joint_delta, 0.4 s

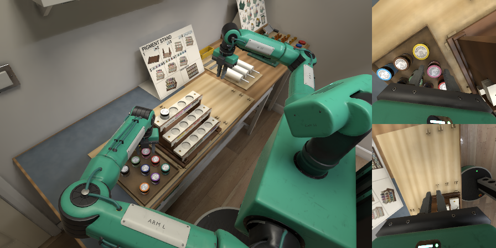R joints 113 83 -95 113 -80 105 -48, 451 -480 220, 0 1 -100, -98 20 0, 14. L joints 96 15 -104 92 96 -78 24, 573 -11 54, 0 1 -100, -79 -62 0, 52. Torso joints 542. Camera 217 407 832, 27 -62 -74, -87 -48 8

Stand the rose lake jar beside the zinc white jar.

L493499497498493505501500
